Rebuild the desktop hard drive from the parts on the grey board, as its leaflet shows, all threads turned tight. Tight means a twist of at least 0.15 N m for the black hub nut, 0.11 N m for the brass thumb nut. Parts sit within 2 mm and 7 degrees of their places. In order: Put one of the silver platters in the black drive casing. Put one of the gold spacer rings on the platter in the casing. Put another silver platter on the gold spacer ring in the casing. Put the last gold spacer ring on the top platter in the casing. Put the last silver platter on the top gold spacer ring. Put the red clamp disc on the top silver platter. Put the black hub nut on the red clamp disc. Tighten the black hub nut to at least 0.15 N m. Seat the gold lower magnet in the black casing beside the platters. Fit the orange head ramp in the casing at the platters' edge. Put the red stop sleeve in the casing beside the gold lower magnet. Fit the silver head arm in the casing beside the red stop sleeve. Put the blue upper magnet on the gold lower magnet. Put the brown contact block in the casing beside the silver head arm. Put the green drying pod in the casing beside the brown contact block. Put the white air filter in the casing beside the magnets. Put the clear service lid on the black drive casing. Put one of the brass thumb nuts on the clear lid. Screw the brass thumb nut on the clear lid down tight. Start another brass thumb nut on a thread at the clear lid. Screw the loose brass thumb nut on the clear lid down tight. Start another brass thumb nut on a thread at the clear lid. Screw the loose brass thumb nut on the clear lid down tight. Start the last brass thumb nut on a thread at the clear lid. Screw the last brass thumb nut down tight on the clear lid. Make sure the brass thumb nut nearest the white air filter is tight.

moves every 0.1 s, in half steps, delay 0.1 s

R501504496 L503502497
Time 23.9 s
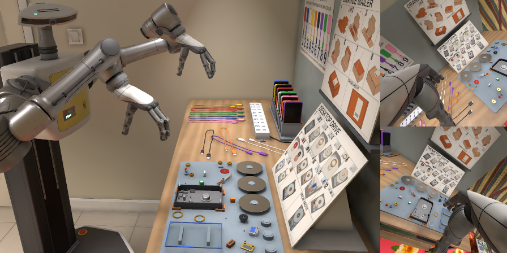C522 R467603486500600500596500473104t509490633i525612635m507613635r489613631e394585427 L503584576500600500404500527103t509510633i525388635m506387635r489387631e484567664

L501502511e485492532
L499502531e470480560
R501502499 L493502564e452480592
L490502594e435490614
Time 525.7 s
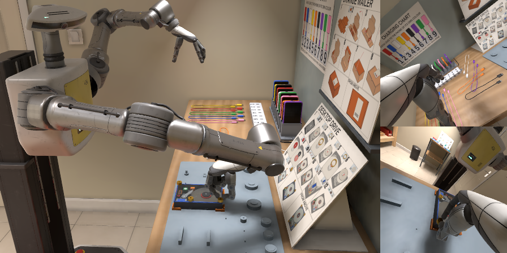C522 R521655479497600502410496544000t518539623i519562624m507548568r488547560e476582436 L497584639500600500400500509103t509510633i525388635m506387635r489387631e399546688

Rt504526487
Rt504526487
Rt502518493i502485492
Rt500504498i500496498
Rt500499500i501501500
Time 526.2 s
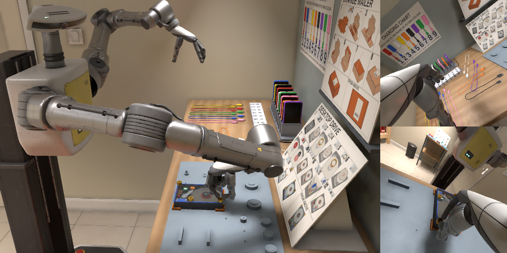C522 R521655479497600502411497546000t518539623i519562624m507548568r488547560e475582435 L497584639500600500400500509103t509510633i525388635m506387635r489387631e399546688

hold
Rt500499500i501502500
Rt500498500i500502500
Rt499496500i499504500
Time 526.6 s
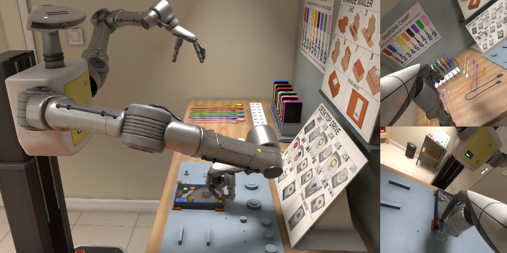C522 R520655478497600502411497546002t517537623i520563624m507548568r488547560e475582434 L496584638500600500400500509103t509510633i525388635m506387635r489387631e399546687

Rt499493499i499507500m500499505r500498504
R503504498i499506500m500498508r501497507
Rt500497499i499504500m500498508r501497507
Rm499500507r500499506
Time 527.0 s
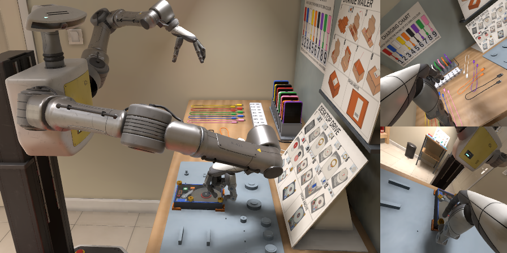C522 R521655478497600502411496546010t516531623i519569624m507547572r489545564e475582434 L497584639500600500400500509103t509510633i525388635m506387635r489387631e399546687

Rr500499504
Rm500501503r500500503
Rr500500502
R502502499
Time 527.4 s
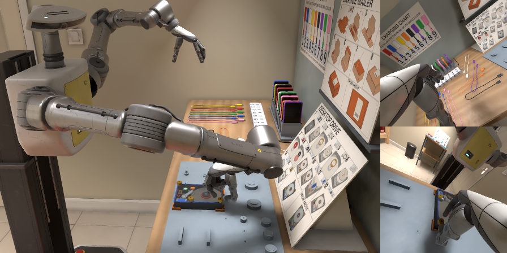C522 R521655478497600502411496546012t516531622i518571624m507547579r489544571e475582434 L497584639500600500400500509103t509510633i525388635m506387635r489387631e399546688

R502498499m500500501
R500490497
R494482499501494502500
R481478502501480502500
R458484507500454500500
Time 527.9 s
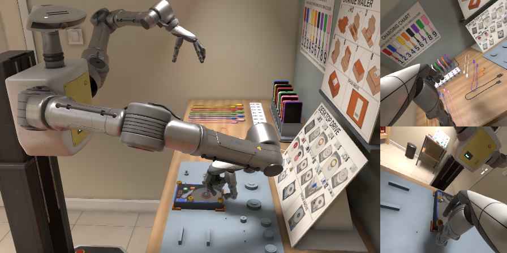C522 R520653478497600502411496545012t516531622i518571624m507547580r489544571e475580434 L497584638500600500400500509103t509510633i525388635m506387635r489387631e399546688

R434492512500432500500e502456509
R416498515498418501500
R415502514498418501500
R433504510500434503500
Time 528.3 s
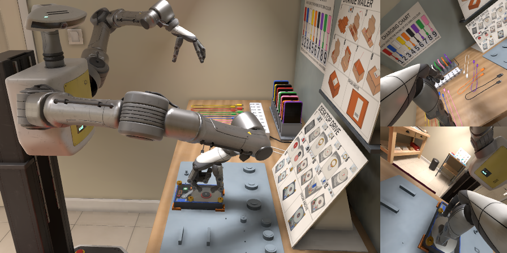C522 R510650480497600501401497512012t516531622i518571624m507547580r489544571e474573434 L497584638500600500400500509103t509510633i525388635m506387635r489387631e399546687

R456504505500454503500
R481504502500478503500
hold
R500504497501500502500
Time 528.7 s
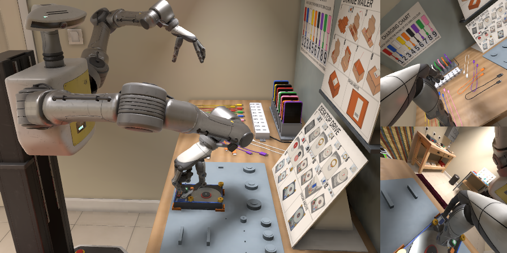C522 R497650482497600499405497470012t516531622i518571624m507547580r489544571e474569434 L496584639500600500400500509103t509510633i525388635m506387635r489387631e399546688

hold
hold
hold
hold
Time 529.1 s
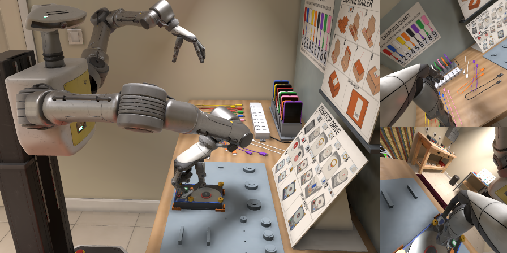C522 R497650482497600499405496470012t516531622i518571624m507547580r489544571e474570434 L496584638500600500400500509103t509510633i525388635m506387635r489387631e399546688

hold
R504508495
R506514491
R506520488
R506524488
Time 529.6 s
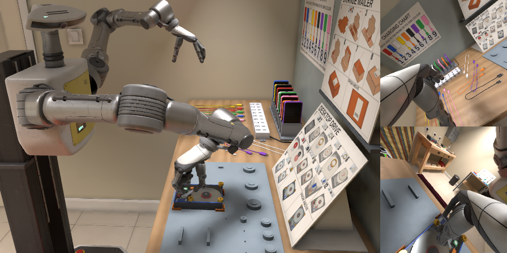C522 R497652481496600499405496470012t516531622i518571624m507547580r489544571e474570434 L496584639500600500400500509103t509510633i525388635m506387635r489387631e399546688

R504522492
R504516495
hold
hold
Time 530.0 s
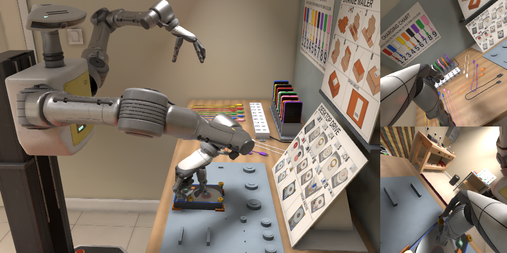C522 R498655480496600499405496470012t516531622i518571624m507547580r489544571e474572434 L497584638500600500400500509103t509510633i525388635m506387635r489387631e399546688

hold
Rt500503500i500496500
Rt501505500i501495500
Ri501495500
Rt501505500i501495500
Rt501505500i500495500
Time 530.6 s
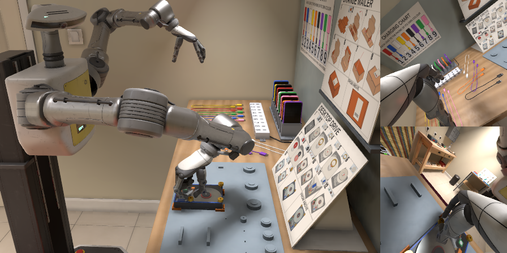C522 R498655480496600499405496470007t517534622i519567624m507547580r489544571e474572434 L497584638500600500400500509103t509510633i525388635m506387635r489387631e399546688

Rt501505500i500495500
Rt501505500i500495500
R502504499t501505498i501495497
R502504499500520500500i501494497m500500498r500500498
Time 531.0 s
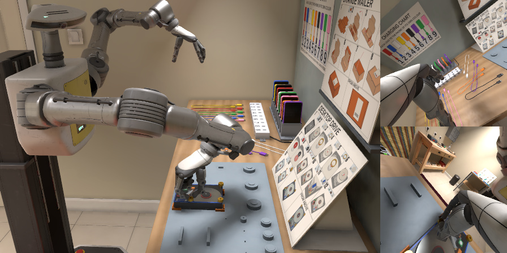C522 R498655480496600499405496470001t518538623i519563625m507547580r489544571e474572434 L496584638500600500400500509103t509510633i525388635m506387635r489387631e399546688

R503506498500558500500t501508497i502492496m500500497r500500497
R503504498500566500500t501509497i501491496m500500497r500500497
R502504496501540502500t501510497i501491496m500500497r500500497
Rt501511496i501490495m500500497
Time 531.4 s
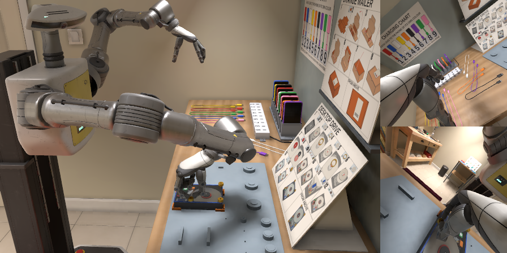C522 R498655480496600499400496499000t518538623i519562624m507547578r489544568e472574430 L497584639500600500400500509103t509510633i525388635m506387635r489387631e399546688

R503504498t501512496r500501498
Rt501513495i502489495m500500498
R503504498500514500500t501514495i502488494e497490500
R503504498500536500500t502514495i503487494m500500499r500500499
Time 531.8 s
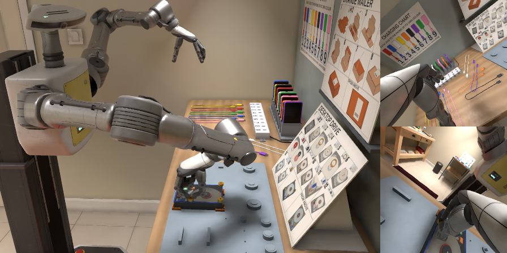C522 R498655480496600500400496504000t518538623i519562624m507547575r489545566e471575429 L496584639500600500400500509103t509510633i525388635m506387635r489387631e399546688

R502504496500540500500t502515494i503486493m500500499
R502504496500526500500t502515494r500500499
Rt502516493i502485492m500500499r500500499
Rt502517492i501484491m500500499
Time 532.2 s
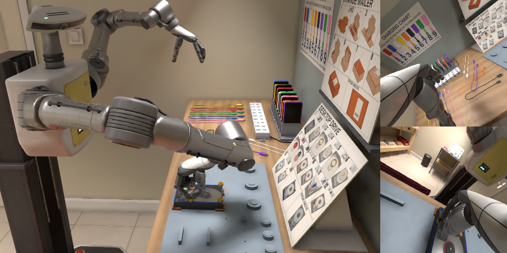C522 R498655480496600501403496524000t518539623i520562625m507547573r489545565e469575426 L496584639500600500400500509103t509510633i525388635m506387635r489387631e399547688

Rt502518492i501483491m500501498r500501499
R502504496500512500500t503519492r500501499
R501504494500536500500t503519491i504482490
R501506492500542500500t503520491i501481489m500500499r500500499
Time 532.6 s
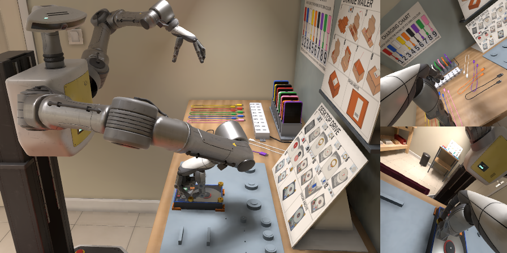C522 R498655481496600501404496527000t518539623i520562625m507548572r489545564e468575425 L497584639500600500400500509103t509510633i525388635m506387635r489387631e399547688

R500506493503526500500t503521490i501480488r500500499
Rt503522490m500500499
Rt503522489r500500499
Rt503523489i504480488m500500499
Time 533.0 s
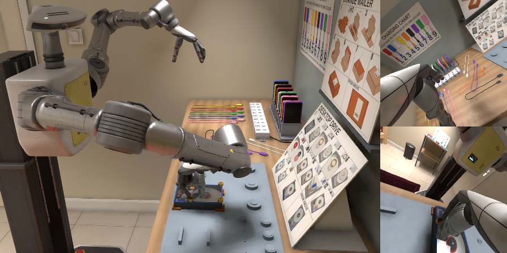C522 R499655481497600502411496546000t518539623i519561624m507548570r489546563e465576421 L497584639500600500400500509103t509510633i525388635m506387635r489387631e399547688

R500506493498512501500t503524488i504479487r500501499
R500506493498534501500t504525488i505479487m500500499r500501499
R498506491500538500500t504525488i505478486
Rt504526487i504478485m500501499r500500499
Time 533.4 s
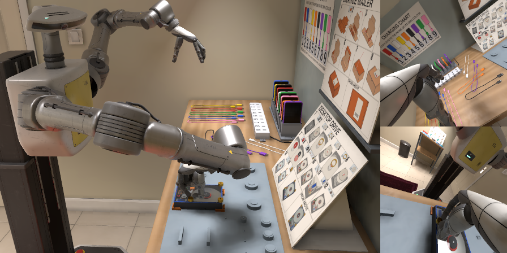C522 R499655481497600502417496555000t518539623i519561624m507548570r489546562e464576419 L497584639500600500400500509103t509510633i525388635m506387635r489387631e399547688

R496504491501508502500t504526487i505478486
R497506492t504526487m500500499r500500499
Rt504526487
R497506492498512501500t504526487
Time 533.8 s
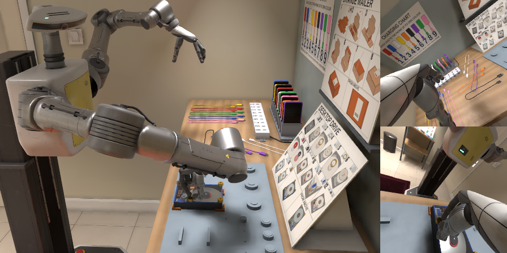C522 R499655481497600503422496563000t518539623i519560624m507549568r489546561e462576417 L497584639500600500400500509103t509510633i525388635m506387635r489387631e399547688

R497506492498534501500t504526487
R496506491500538500500t504526487
R496506491501524502500t504526487
Rt503526487i505478485
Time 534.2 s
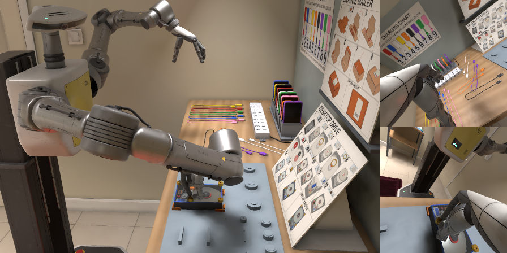C522 R499655481498600502432497573000t518538623i519560624m507548568r489546560e458576414 L497584639500600500400500509103t509510633i525388635m506387635r489387631e399547688

Rt503526487
Rt503526487
Rt501514495i502488494
Rt500500501i500499500
Rt500499500i500501500
